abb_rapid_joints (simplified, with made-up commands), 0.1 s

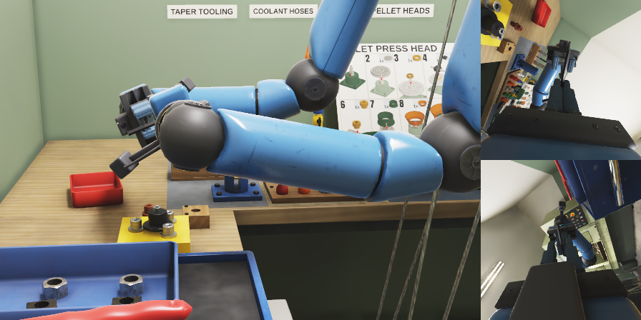R joints 11 15 74 95 -102 20, 516 -82 227, 0 100 10, -35 9 -93, 22. L joints -4 8 94 84 -87 -148, 485 -33 244, 1 -99 -10, 34 -9 93, 5. Torso joints 777. Base. Camera 576 906 438, -19 -94 -27, -98 20 0
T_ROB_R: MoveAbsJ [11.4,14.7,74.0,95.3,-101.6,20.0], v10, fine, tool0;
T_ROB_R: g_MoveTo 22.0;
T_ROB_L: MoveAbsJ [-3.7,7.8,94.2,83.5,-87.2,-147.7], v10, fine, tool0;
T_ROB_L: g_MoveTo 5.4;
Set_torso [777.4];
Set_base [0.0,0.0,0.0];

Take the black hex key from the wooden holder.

T_ROB_R: MoveAbsJ [11.0,14.7,73.9,95.6,-101.4,19.9], v20, fine, tool0;
T_ROB_L: MoveAbsJ [-3.7,7.8,94.2,83.4,-87.2,-147.6], v10, fine, tool0;
T_ROB_L: g_MoveTo 0.0;
